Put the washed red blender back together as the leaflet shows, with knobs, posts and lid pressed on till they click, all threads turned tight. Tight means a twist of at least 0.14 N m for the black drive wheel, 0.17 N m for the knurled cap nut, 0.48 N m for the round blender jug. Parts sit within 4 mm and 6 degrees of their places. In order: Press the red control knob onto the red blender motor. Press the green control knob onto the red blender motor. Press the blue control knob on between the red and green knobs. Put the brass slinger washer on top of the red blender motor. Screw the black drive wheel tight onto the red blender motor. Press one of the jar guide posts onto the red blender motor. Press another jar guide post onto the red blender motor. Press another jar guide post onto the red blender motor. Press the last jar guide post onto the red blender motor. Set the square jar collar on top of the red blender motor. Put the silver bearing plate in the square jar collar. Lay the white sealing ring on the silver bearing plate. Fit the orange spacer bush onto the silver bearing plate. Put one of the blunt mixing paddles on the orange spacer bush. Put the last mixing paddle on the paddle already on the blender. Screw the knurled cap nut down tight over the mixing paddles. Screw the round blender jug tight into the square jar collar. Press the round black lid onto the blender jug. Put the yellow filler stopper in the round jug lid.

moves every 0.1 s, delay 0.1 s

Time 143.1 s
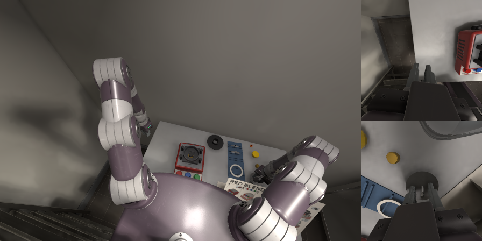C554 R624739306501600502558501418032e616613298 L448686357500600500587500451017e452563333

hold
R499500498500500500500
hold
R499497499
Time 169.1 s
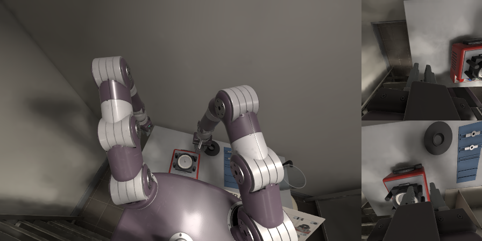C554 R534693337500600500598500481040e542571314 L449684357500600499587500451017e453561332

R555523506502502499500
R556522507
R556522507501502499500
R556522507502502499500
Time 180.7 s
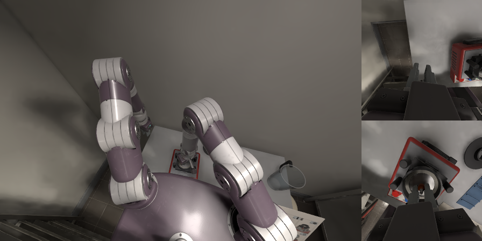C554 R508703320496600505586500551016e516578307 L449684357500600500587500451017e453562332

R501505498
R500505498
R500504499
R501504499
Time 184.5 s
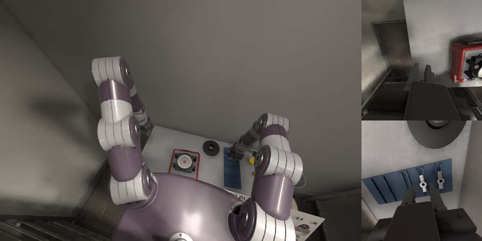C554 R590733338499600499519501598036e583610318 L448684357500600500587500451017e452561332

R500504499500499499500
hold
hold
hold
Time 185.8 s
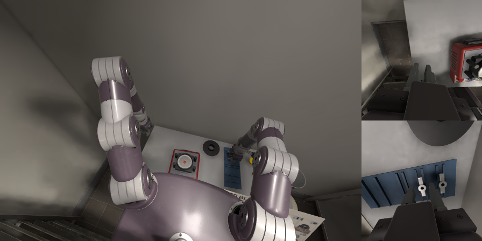C554 R591738338500600499518501598036e583615319 L448684357500600500587500451017e453561332

hold
hold
hold
hold
R500500500500499500464
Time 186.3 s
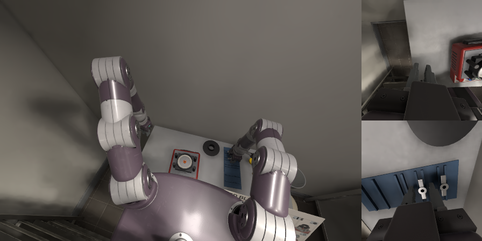C554 R591740338500600499518501598036e583616319 L448684357500600500587500451017e453561332

hold
R500499499
hold
R500493499501501500500
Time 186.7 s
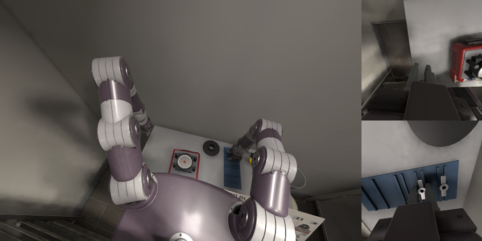C554 R591740338500600499517501599019e583616319 L448684357500600500587500451017e453561332

R500483499501503500500
R495469498500508500500
R486456496499514500500
R475452495499518501500
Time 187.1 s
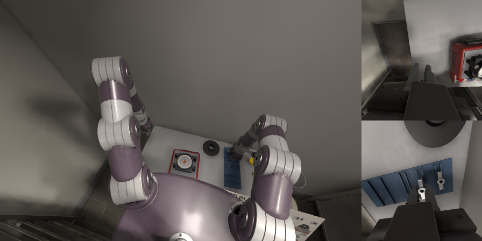C554 R586725338500600500532500595019e581603318 L448684357500600499587500451017e452561332

R464455492500521501500
R456461491500523500500
R450468489499524501500
R447474489499526501500
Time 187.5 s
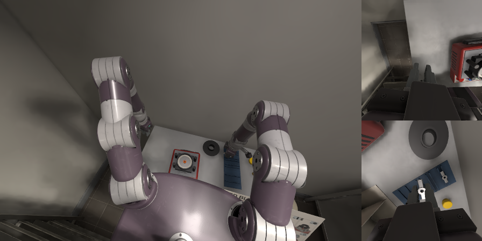C554 R570710334501600501559499581019e567586317 L448684357500600499587500451017e453561332

R445478488499527501500
R444480487500527501500
R444480487500527501500
R444480488499527501500
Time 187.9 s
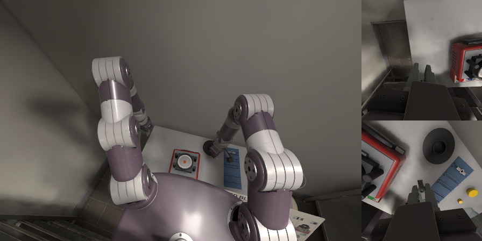C554 R546701329501600501586499551019e548576313 L449684357500600499587500451017e453561332

R444480488499527501500
R444480488500526501500
R444481487500525501500
R447484488500523501500
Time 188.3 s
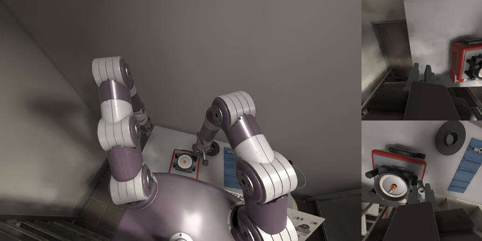C554 R523693324501600500599499514019e530570305 L449684357500600499587500451017e453561332

R453490490500521501500
R465499492499517501500
R480507494499512501500
R492508497500508501500
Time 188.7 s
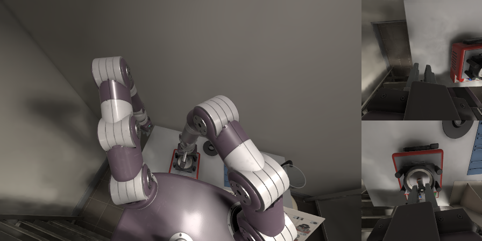C554 R508692321501600500599499489019e521570301 L449684357500600500587500451017e454561332

R498504498
R500500499
hold
hold
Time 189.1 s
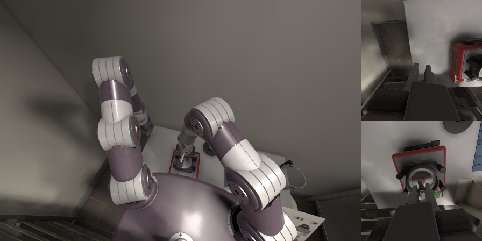C554 R507693321500600500599499486019e520571301 L449684357500600500587500451017e453561332

R500500499
R501501499500499500500
R501502499500498500500
R501502499500498500500
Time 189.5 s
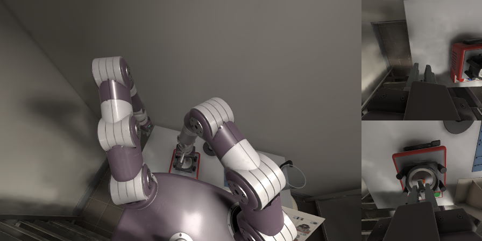C554 R507694321501600499599499487019e520572301 L449684357500600499587500451017e453561332

R501503498500498500500
R501504498
R501505499
R501505499
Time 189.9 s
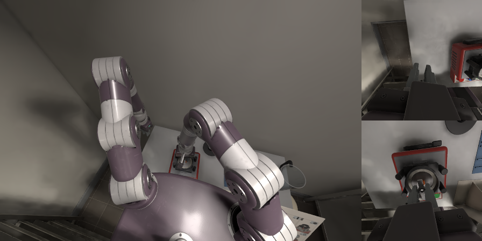C554 R507696321501600499599499489019e519573302 L449684357500600500587500451017e453561332

R501504499
R501504498
R501505498
R500505499
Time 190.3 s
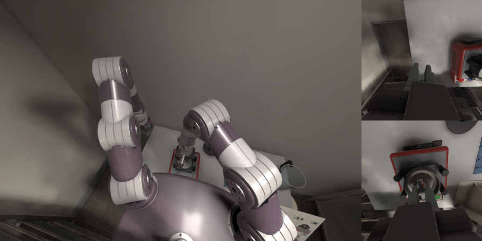C554 R507699321501600499599499489019e519575303 L449684357500600500587500451017e453561332

R500505499
R501504499
R501504499
R501505499
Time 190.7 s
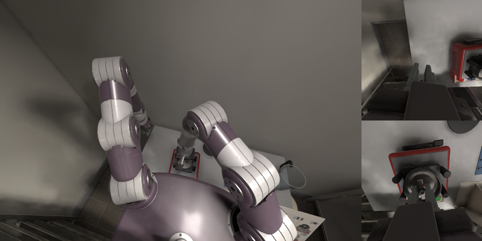C554 R507701321501600499599499489019e518577304 L449684357500600500587500451017e453561332

R501505498
R501504499
R500504499
R500505499
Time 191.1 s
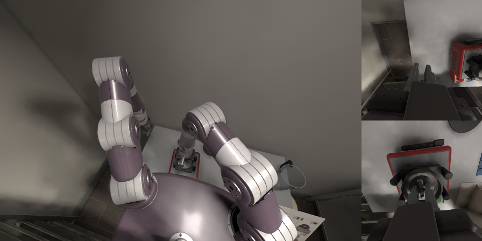C554 R507703321501600499599499489019e518580305 L449684357500600500587500451017e453561332

R501504498
R501499499
hold
hold
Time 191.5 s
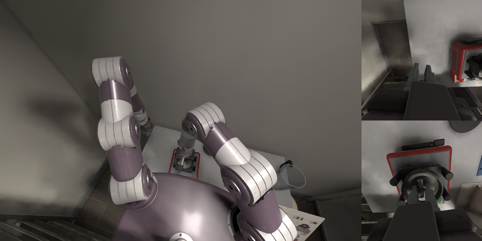C554 R507703321501600499599499489019e518580305 L449684357500600499587500451017e453561332

hold
hold
hold
R501499498500500500510
hold
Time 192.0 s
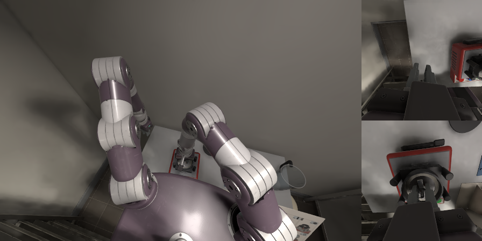C554 R507703321501600499599499489029e518580305 L449684357500600500587500451017e453561332

hold
hold
R501496499
R501486499
R504476499500499501507
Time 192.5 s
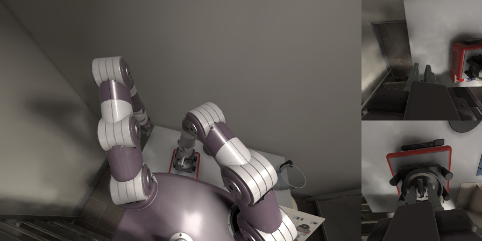C554 R507702321501600499599499489029e518577304 L449684357500600499587500451017e453561332

R514469498500494501500
R526471498500488500500
R541485498500484500500
R552501497500482500500
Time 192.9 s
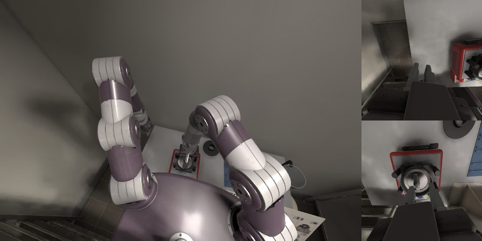C554 R518690321499600500600501504036e528567302 L449684357500600500587500451017e454561333

R556513497500480499500
R556521499500478499500
R555525501500476499500
R554526504500475499500
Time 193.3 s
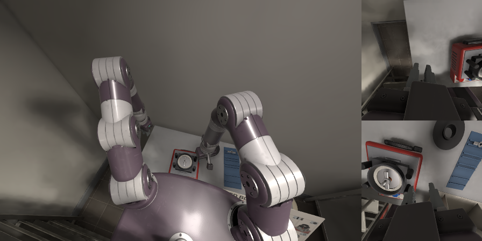C554 R538697321500600499595501532036e544573310 L449684357500600500587500451017e453561332

R553526509500475500500
R552525516500474500500e544527511 Le500500501
R550524523500474500500e542527506
R547524526501475500500e538529505 Le500501501
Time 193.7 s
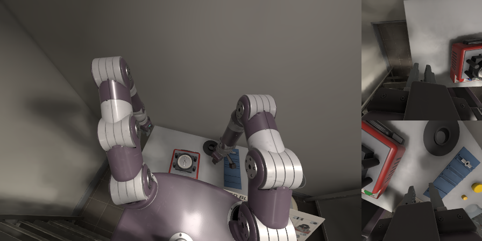C554 R560709326500600499576501565036e562584316 L449684357500600500587500451017e453561332

R546525529501475500500
R545525531501476499500
R543525533501477499500
R540527532501479499500
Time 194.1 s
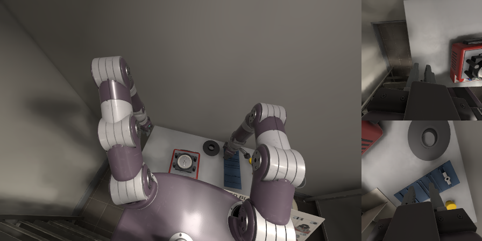C554 R579720339499600499547501588036e576598319 L448684357500600500587500451017e453561332

R535528527501481499500
R527527520501483499500
R516523511501488499500
R507516504501494499500
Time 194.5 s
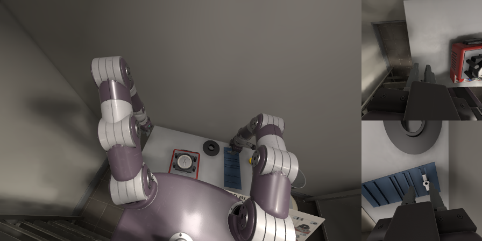C554 R592731350499600499522501598036e582614320 L448684357500600500587500451017e452561332

R502507501
hold
R500500499500500500500
hold
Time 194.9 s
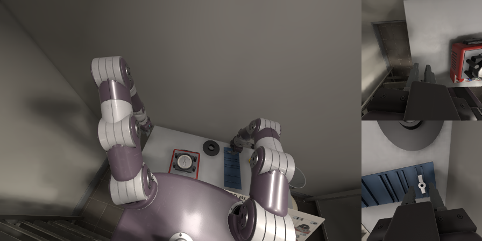C554 R593734351500600499519501598036e582616320 L448684357500600500587500451017e453561332

hold
R500505499501499500500
R499511499
R499512499500499500500
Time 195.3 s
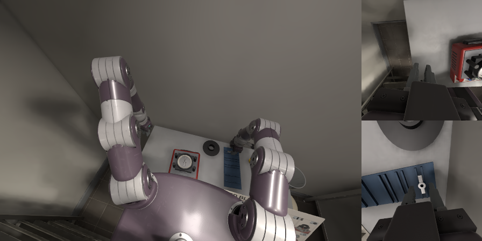C554 R593736351500600499518501598036e582619320 L448684357500600500587500451017e453561332

R499509499500499500500
R500504500
R500501499
hold
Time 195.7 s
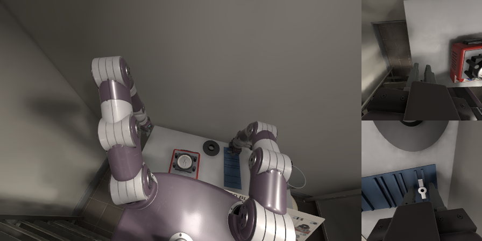C554 R593740351500600499517501599036e582622320 L448684357500600500587500451017e453561332

hold
R500499499500499500464
hold
hold
hold
